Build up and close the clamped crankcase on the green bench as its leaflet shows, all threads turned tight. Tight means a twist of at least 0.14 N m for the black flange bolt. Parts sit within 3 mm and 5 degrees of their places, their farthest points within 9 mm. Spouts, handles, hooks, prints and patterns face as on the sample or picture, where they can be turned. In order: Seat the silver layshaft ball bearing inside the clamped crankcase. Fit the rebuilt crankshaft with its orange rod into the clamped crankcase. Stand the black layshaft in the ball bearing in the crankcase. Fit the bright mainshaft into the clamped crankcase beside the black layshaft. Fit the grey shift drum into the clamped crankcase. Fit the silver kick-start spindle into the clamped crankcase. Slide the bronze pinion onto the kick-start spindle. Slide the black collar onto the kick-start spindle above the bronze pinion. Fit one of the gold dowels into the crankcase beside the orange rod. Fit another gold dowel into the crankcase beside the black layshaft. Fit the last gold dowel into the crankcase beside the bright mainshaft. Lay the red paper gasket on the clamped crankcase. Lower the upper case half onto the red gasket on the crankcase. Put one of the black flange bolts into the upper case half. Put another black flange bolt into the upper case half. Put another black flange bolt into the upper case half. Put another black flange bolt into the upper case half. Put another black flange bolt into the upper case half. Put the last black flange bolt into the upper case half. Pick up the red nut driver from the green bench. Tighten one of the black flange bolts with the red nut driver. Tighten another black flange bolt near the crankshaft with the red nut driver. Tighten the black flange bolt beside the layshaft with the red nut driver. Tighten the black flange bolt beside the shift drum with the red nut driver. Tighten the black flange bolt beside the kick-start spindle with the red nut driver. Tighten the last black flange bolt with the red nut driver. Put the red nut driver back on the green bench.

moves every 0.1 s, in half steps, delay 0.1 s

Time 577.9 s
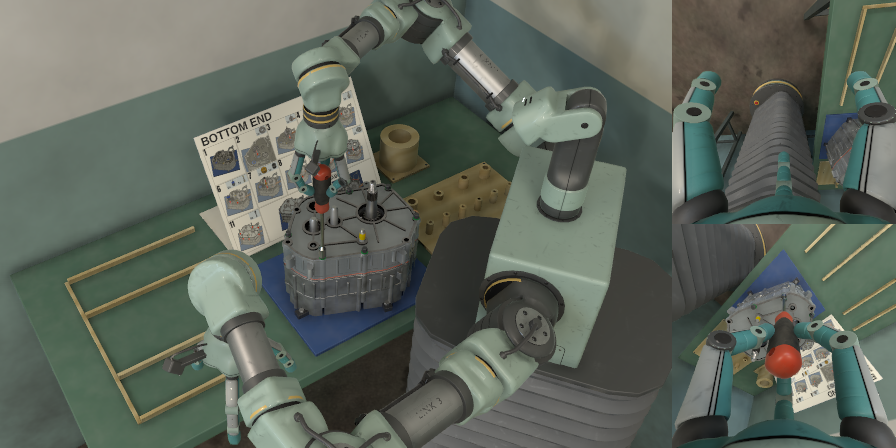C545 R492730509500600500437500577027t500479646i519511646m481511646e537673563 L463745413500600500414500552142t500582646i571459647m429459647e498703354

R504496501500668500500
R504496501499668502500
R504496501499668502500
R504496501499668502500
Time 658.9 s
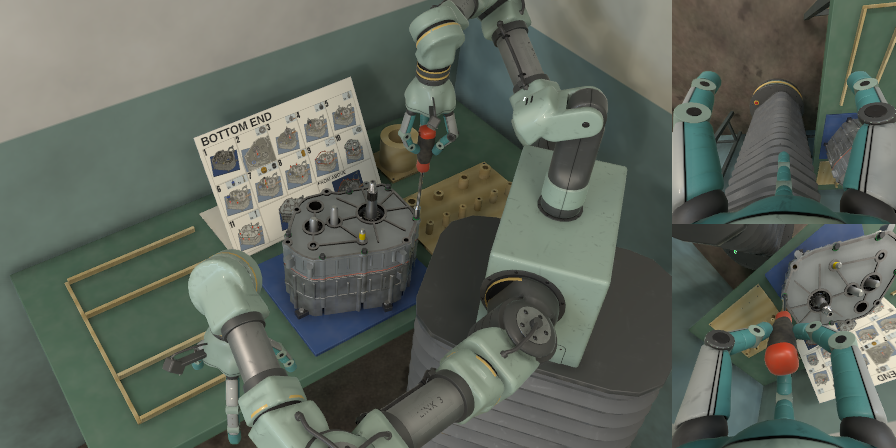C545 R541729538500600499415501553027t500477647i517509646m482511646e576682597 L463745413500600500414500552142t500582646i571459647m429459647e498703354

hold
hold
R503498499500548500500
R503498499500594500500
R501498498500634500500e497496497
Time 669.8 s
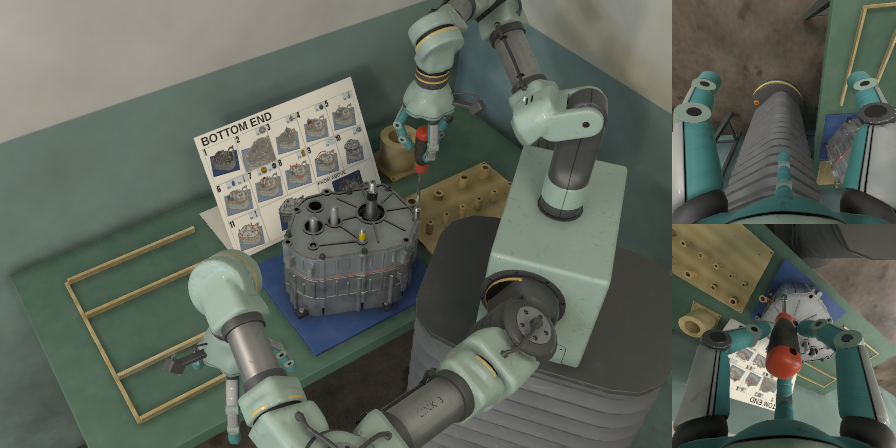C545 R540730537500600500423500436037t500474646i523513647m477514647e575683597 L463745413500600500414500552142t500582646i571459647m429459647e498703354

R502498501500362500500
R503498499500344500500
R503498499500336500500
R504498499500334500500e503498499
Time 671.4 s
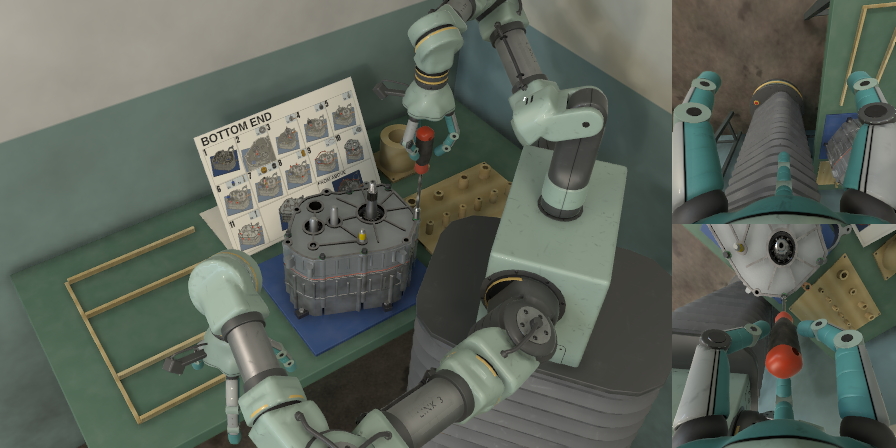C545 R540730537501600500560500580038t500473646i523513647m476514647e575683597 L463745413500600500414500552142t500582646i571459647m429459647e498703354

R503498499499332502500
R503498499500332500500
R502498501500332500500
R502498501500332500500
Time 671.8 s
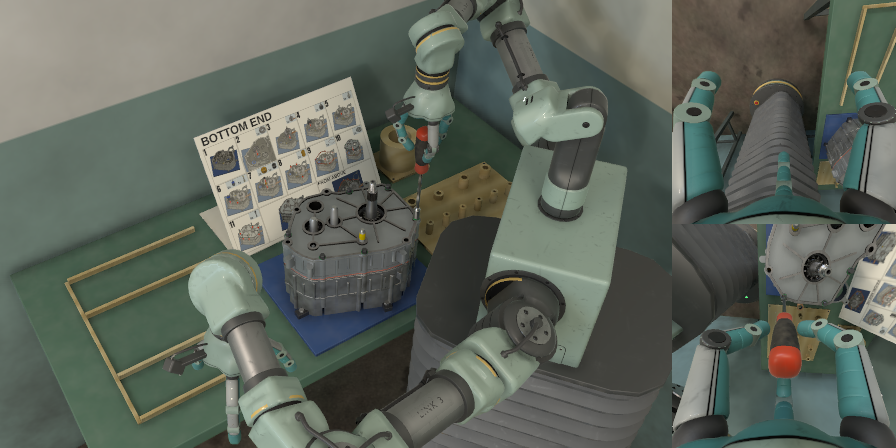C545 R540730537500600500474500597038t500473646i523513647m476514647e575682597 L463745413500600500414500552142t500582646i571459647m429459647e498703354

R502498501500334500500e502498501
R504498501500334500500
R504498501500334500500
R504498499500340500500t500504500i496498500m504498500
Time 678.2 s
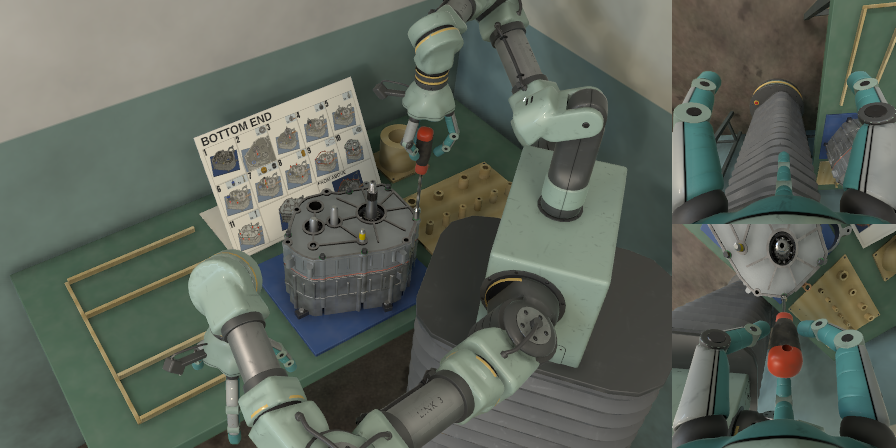C545 R540730537500600500559499581037t500473646i523513646m477513647e575683597 L463745413500600500414500552142t500582646i571459647m429459647e498703354

R504500501500334500500
R504500501500334500500
R503498499500332500500
R503498499500332500500
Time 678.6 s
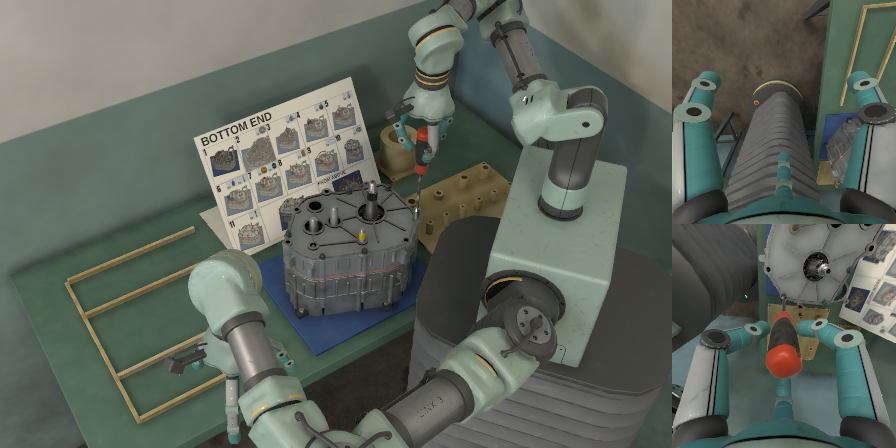C545 R540730538500600500474500597037t500473646i523513646m477513647e575682597 L463745413500600500414500552142t500582646i571459647m429459647e498703354

R503498499500332500500e503496499
R502498501500332500500
R502498501500332500500
R502498501500340500500t500503500i496498500m504498500
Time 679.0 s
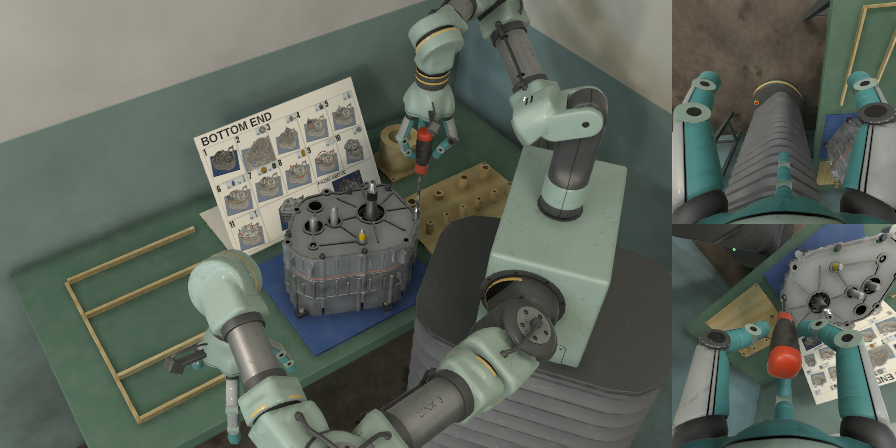C545 R540730537500600500408500540037t500473646i523513646m477513647e575682597 L463746413500600500414500552142t500582646i571459647m429459647e498703354

R504498501500382500500t500504500
Rt500504500i496498500m504498500
Rt500504500i496498500m504498500
R503498499500490500500t500501500i498499499m502499499
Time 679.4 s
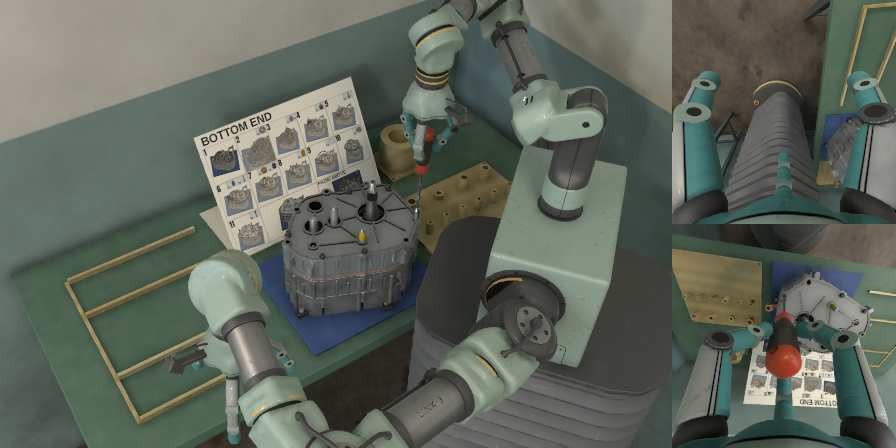C545 R540730538500600500402500480030t500477646i520511647m480512647e575682597 L463745413500600500414500552142t500582646i571459647m429459647e498703354

Rt500504498i494496497m507496497
Rt500507497i490493495m511494495
Rt500509496i488493494m512493494
Rm512493494
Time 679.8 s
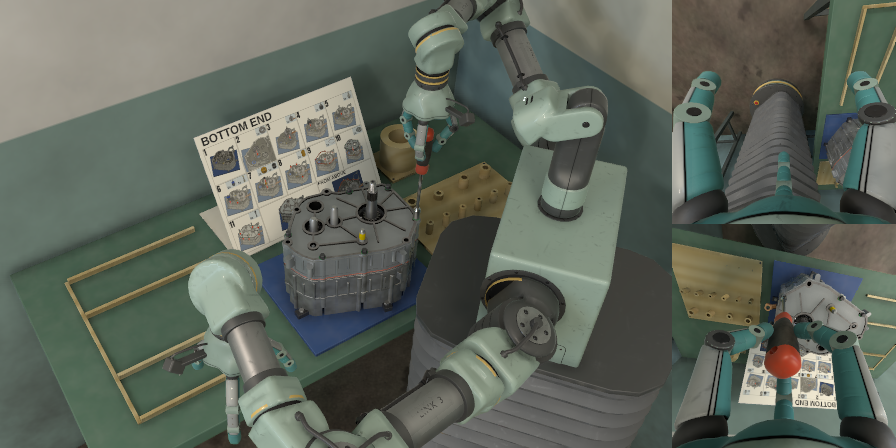C545 R540730537500600500402500478027t500478646i518510646m482511646e575682597 L463745413500600500414500552142t500582646i571459647m429459647e498703354

Rt500509496
hold
Ri488494494m512493494
Rt500509496i488493494m512492494
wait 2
R504498501500550500500
R504498501500600500500
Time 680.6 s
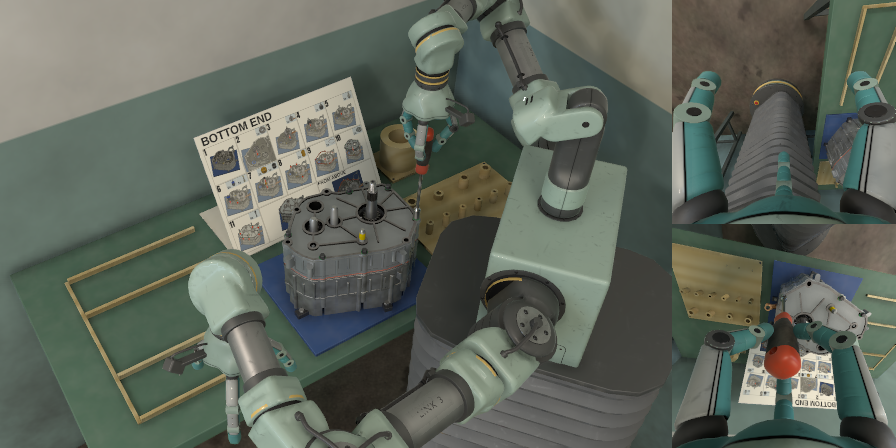C545 R540730537500600500402500478027t500478646i518510646m482510646e575682597 L463745413500600500414500552142t500582646i571459647m429459647e498703354

R504498501500642500500e500498500
R502496501500658500500
R503496499500664500500
R503496499500666500500
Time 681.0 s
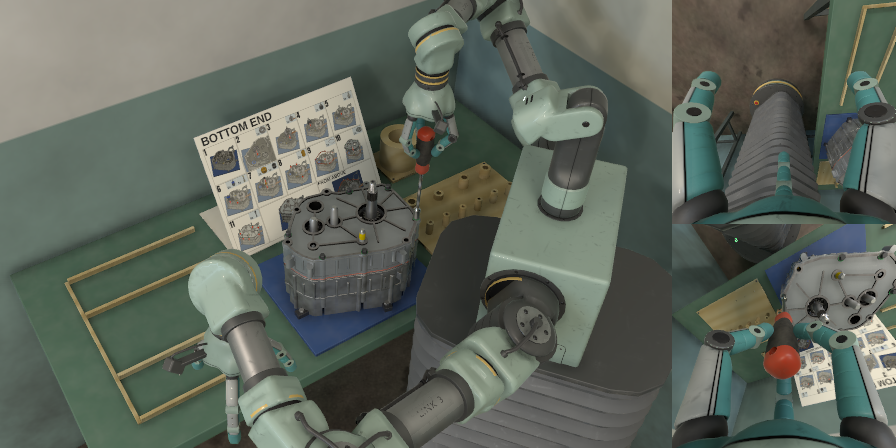C545 R540730538500600500412500547027t500478646i518510646m482510646e575682597 L463745413500600500414500552142t500582646i571459647m429459647e498703354

R503496499499666502500
R502496501499668502500e502500501
R502498501499668502500
R504498499500668500500
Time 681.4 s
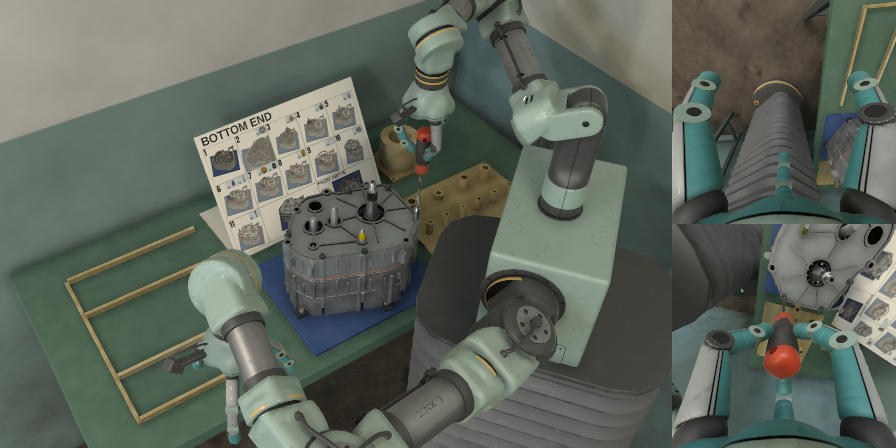C545 R540730538500600500493500600027t500478646i518510646m482510646e575682597 L463745413500600500414500552142t500582646i571459647m429459647e498703354

R504496499500668500500
R503496499500666500500
R502496501499666502500e500500500
R502498501499668502500
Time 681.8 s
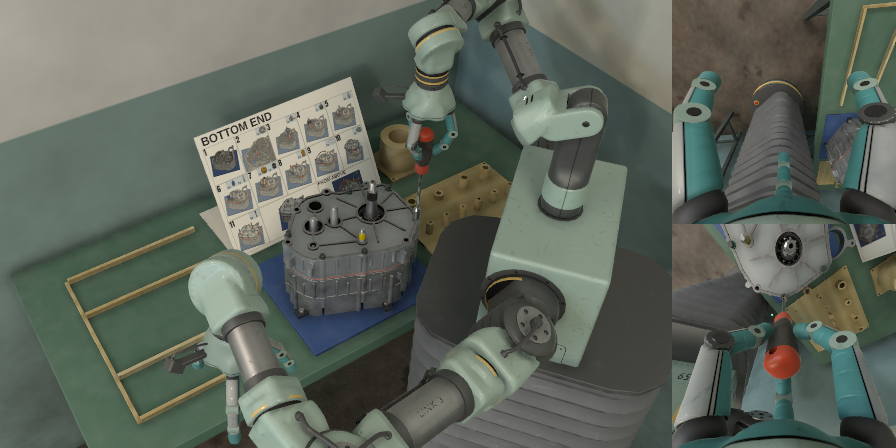C545 R540730537500600500565500576027t500478646i518510646m482510646e575683597 L463745413500600500414500552142t500582646i571459647m429459647e498703354

R504498499500668500500
R504498499500668500500
R503496499500668500500e498500499
R502496501500668500500
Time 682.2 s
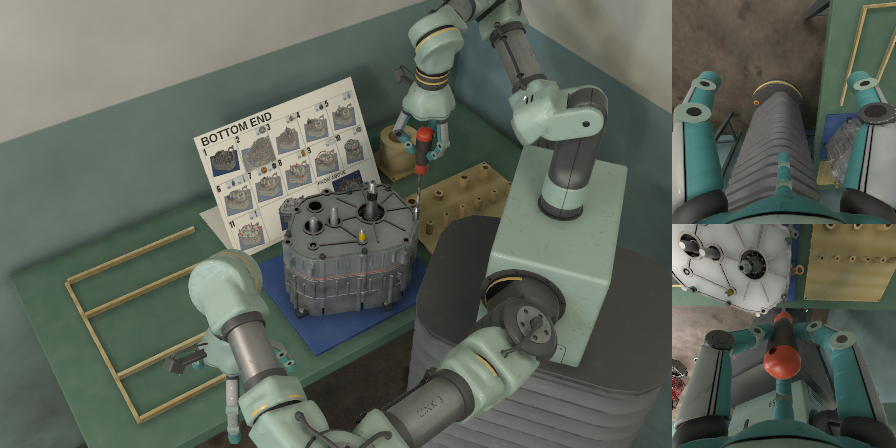C545 R540730537500600500600500496027t500478646i518510646m482510646e575683598 L463745413500600500414500552142t500582646i571459647m429459647e498703354

R502496501500668500500
R503498499500666500500
R503498499499666502500e500500500
R503498499499666502500
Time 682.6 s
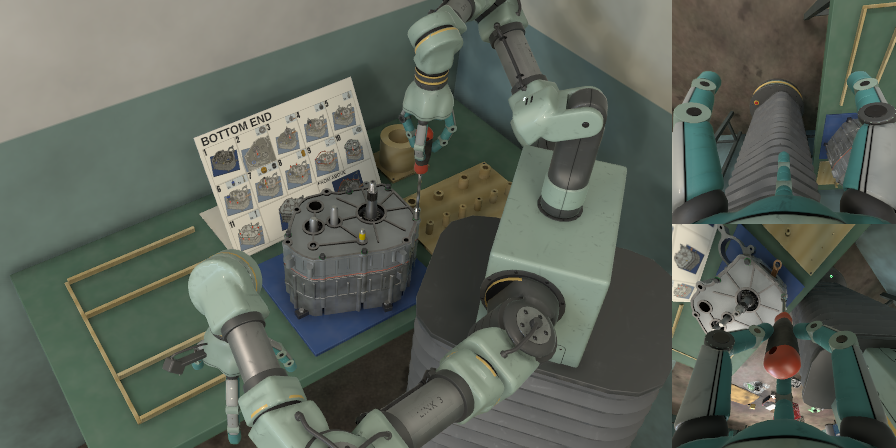C545 R540730537500600500560500420027t500478646i518510646m482510646e574683598 L463745413500600500414500552142t500582646i571459647m429459647e498703354

R504496499500668500500
R504496501500668500500
R502496501500668500500
R502498501500660500500t500507497i491495496m509493495e498500499
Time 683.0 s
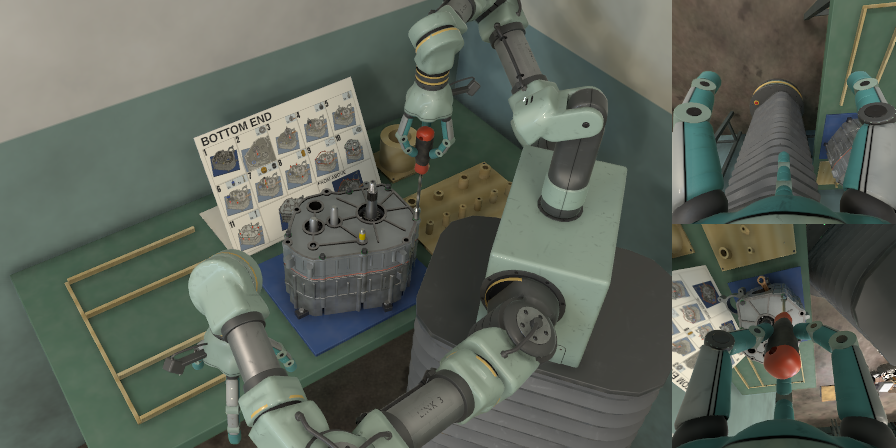C545 R540730537500600500475500403027t500478646i518510646m482510646e575683598 L463745413500600500414500552142t500582646i571459647m429459647e498703354

R503498499500618500500t500502499i497498499m503498499
Rt500499500i501500500m499500500
Rt500498500i502501500m498501500
R504498501500510500500t500498500i502502500m498502500
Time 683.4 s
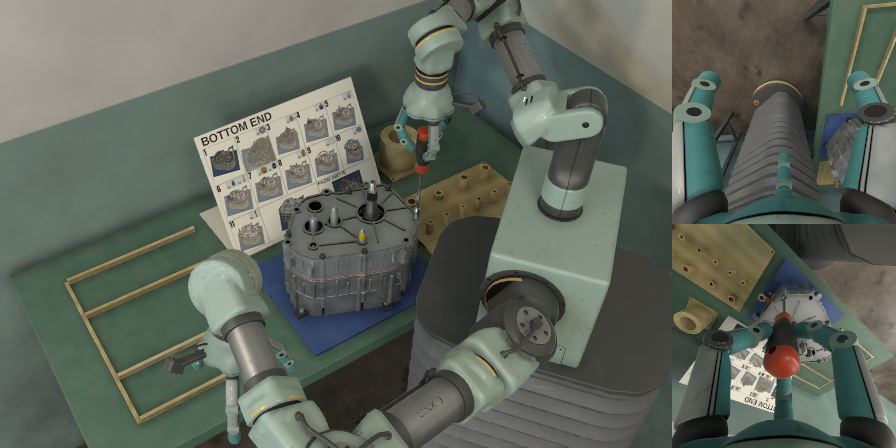C545 R540730537500600500423500436030t500476646i520510646m480511646e574683597 L463745413500600500414500552142t500582646i571459647m429459647e498703354

hold
Ri501501500
Ri502501500m498501500
R503498499499492502500t500499500i502501500
R503498499500450500500i502501500m498501500
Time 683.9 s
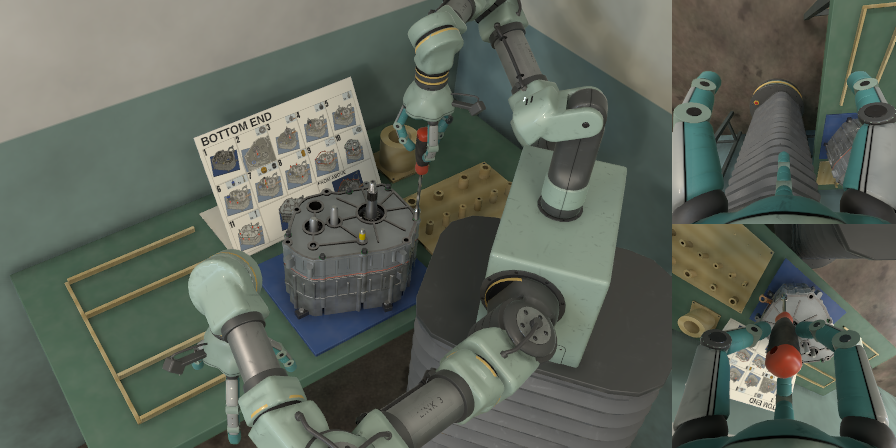C545 R540730538500600500422500437034t500474646i521512646m479513646e575683597 L463745413500600500414500552142t500582646i571459647m429459647e498703354

R503498499500402500500
R502498501500362500500
R502498501500344500500i501501500
R502498501500336500500
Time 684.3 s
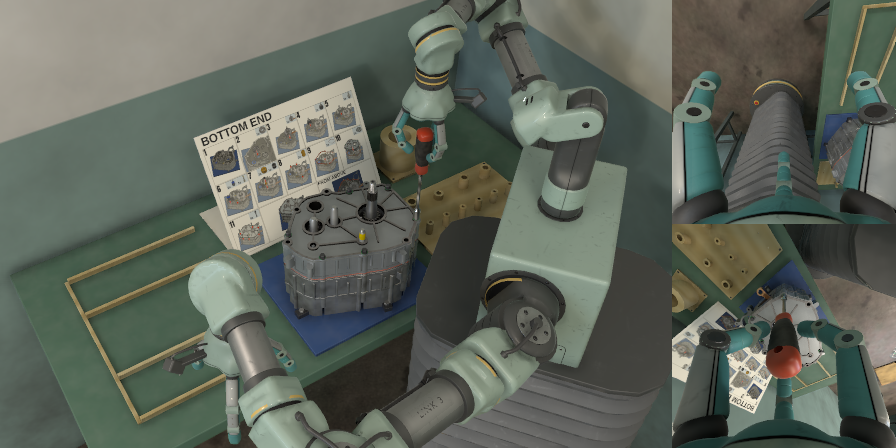C545 R540730537500600500452500412037t500474646i523513646m477514647e574683597 L463745413500600500414500552142t500582646i571459647m429459647e498703354

R504498499500334500500e503496499
R504498499500332500500
R504498499500332500500
R502498501500332500500
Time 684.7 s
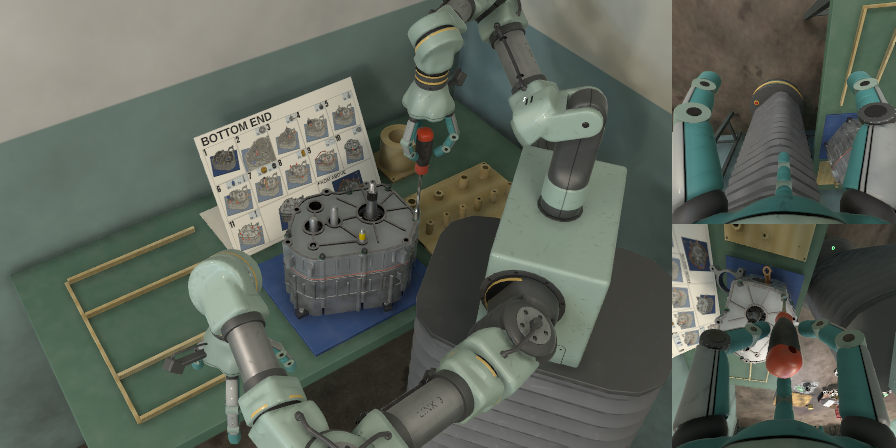C545 R540730537500600500548500412038t500474646i524514646m477514647e575683597 L463745413500600500414500552142t500582646i571459647m429459647e498703354

R502498501500332500500
R502498501500332500500
R502498501500332500500e502496501
R504498499500334500500
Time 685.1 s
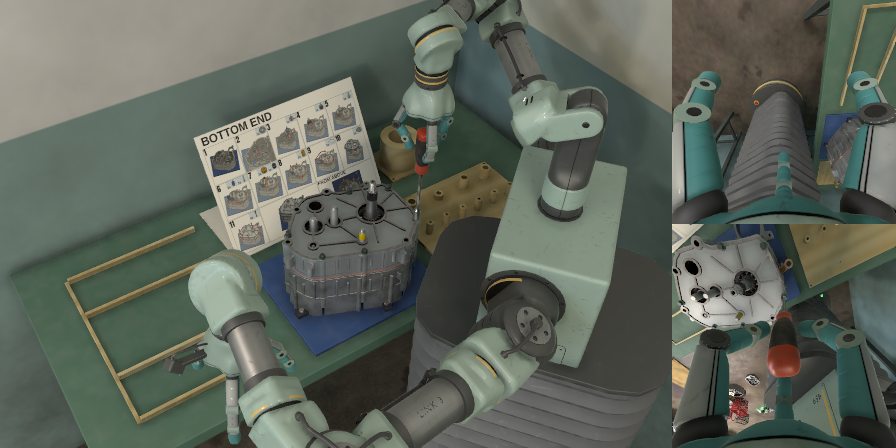C545 R540730537501600500598499483038t500474646i524514646m477514647e575683597 L463745413500600500414500552142t500582646i571459647m429459647e498703354

R504498499499334502500
R504500499499334502500
R502498501499332502500
R502498501500332500500e501498498
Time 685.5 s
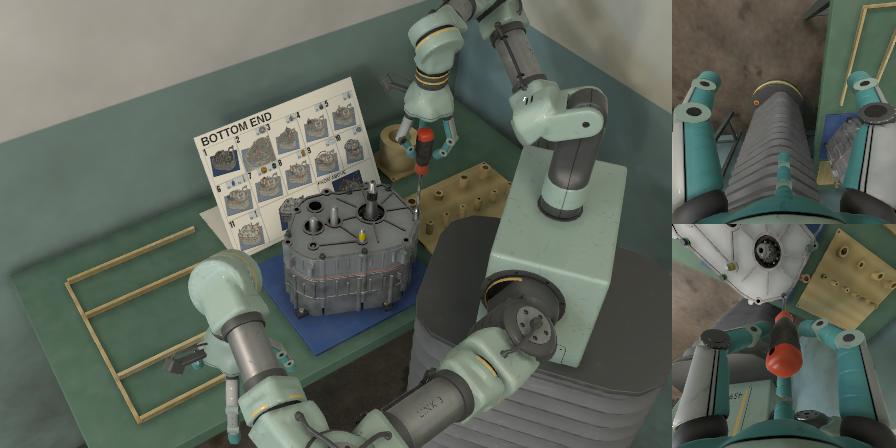C545 R540730537500600500582500557038t500474646i524514646m477514647e575683597 L463745413500600500414500552142t500582646i571459647m429459647e498703354

R502498501500332500500
R502498501500332500500
R502498501500332500500
R502498501500332500500
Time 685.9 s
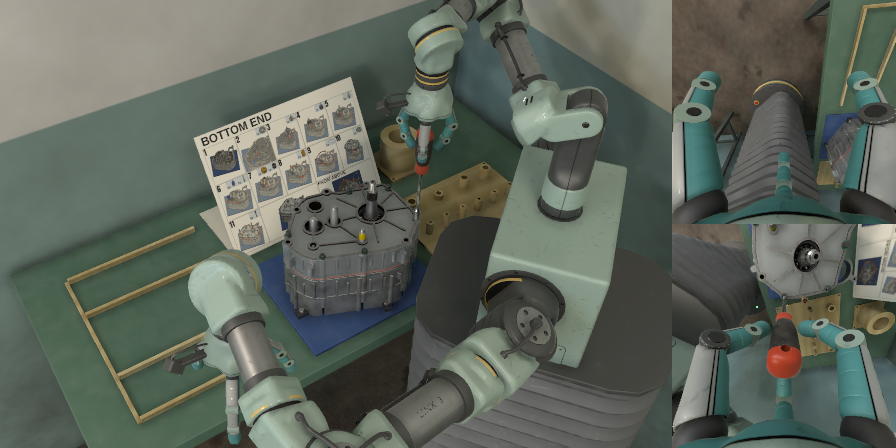C545 R540731537500600500507500600038t500474646i524514646m477514647e575683597 L463746413500600500414500552142t500582646i571459647m429459647e498703354

R503498499500332500500e500496500
R503498499500334500500
R504498499500334500500
R504500501500332500500
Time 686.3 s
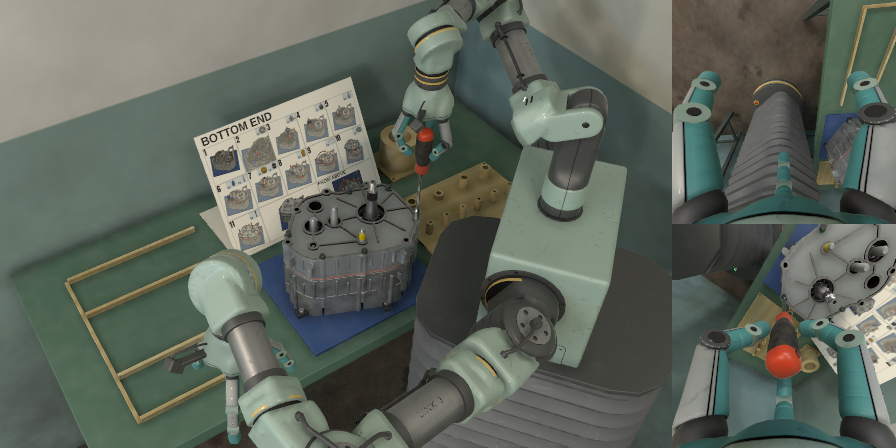C545 R540730537500600500426500567038t500474646i524514646m477514647e575682597 L463745413500600500414500552142t500582646i571459647m429459647e498703354

R504500501500340500500t500503500i497498500m503498500
R502498501500382500500m504497500
Rt500504500i496498500
R503498499499470502500t500504500i496498500m504498500
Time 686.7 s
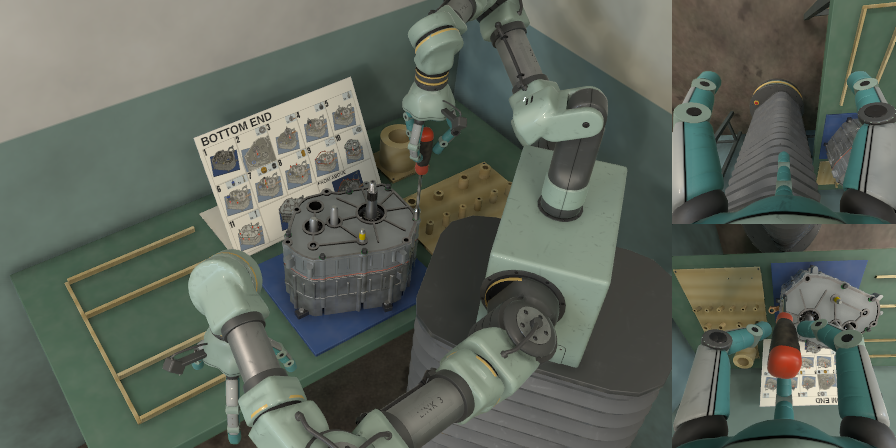C545 R540731537500600500400500490034t500476646i522513646m479512647e575683597 L463745413500600500414500552142t500582646i571459647m429459647e498703354

Rm504498500
Rt500501500i497498499m504498499
R504498501500500500500t500505497i492495496m509495495
Rt500509496i487492494m514492493
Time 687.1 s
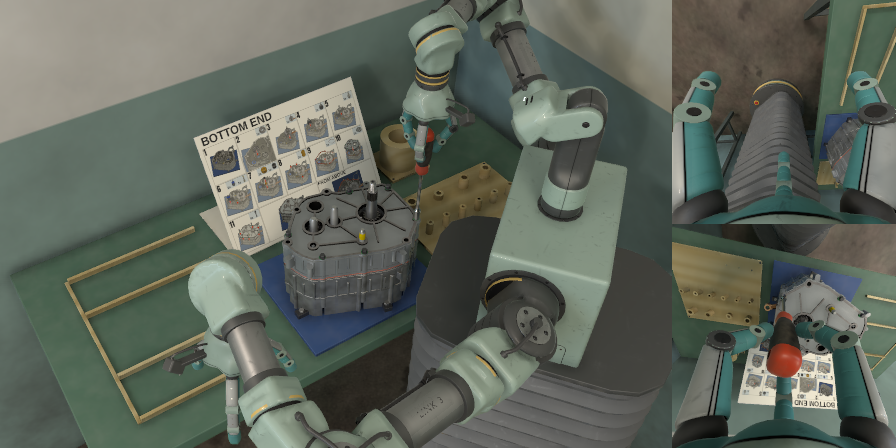C545 R540731537500600500403500477030t500478647i520512647m480511647e575683597 L463745413500600500414500552142t500582646i571459647m429459647e498703354

R502498501t500510496i487493494
hold
hold
R503498499500544500500
